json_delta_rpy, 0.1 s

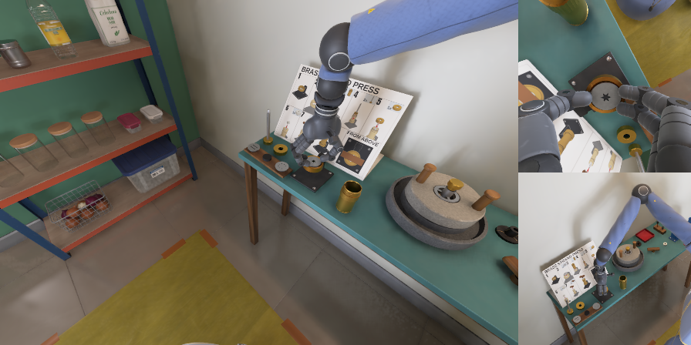R 717 -35 81, 0 0 -100, -37 93 0, 38, tips 0 -31 159, 15 30 160, -15 30 160. Camera 151 13 569, 68 18 -71, 24 -97 -1

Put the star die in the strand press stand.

{"arm": {"grip": 0.23, "thumb": {"thumb_x": 0.0, "thumb_y": -2.0, "thumb_z": 1.2}, "middle": {"middle_x": 0.0, "middle_y": 1.1, "middle_z": 0.5}}}
